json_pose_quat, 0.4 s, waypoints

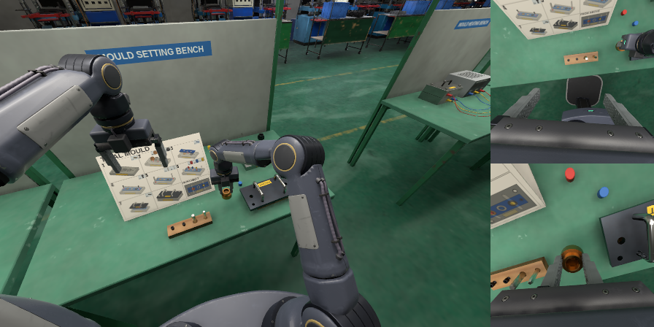R 559 -19 111, -1 0 -100, -1 -100 0, 33. L 446 197 411, 0 0 -100, 0 -100 0, 110. Base. Head -10 43. Camera 55 -14 746, 71 -13 -69, -18 -98 0
{"right": {"position": [0.559, -0.019, 0.111], "rotation": [0.002, -1.000, 0.004, 0.003], "gripper": 0.033}, "left": {"position": [0.446, 0.197, 0.411], "rotation": [0.000, 1.000, 0.000, -0.001], "gripper": 0.110}, "base": [0.000, 0.000, 0.000], "head": [-0.177, 0.757]}

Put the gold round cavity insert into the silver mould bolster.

{"right": {"position": [0.559, -0.019, 0.112], "gripper": 0.000}, "left": {"position": [0.446, 0.198, 0.411], "rotation": [0.000, 1.000, 0.000, 0.000]}, "base": [0.019, -0.021, 0.016]}
